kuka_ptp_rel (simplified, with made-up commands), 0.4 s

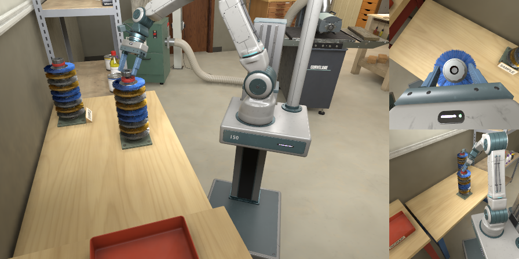R joints 95 23 -1 96 37 58 85, 124 -543 347, 49 -17 -85, -33 -94 0, 70. Torso joints 509. Base. Camera 1102 27 730, -82 -23 -52, -28 96 1

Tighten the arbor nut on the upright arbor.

PTP_REL {A1 -8.70, A2 4.22, A3 -0.76, A4 -10.74, A5 -24.92, A6 10.12, A7 -12.10}
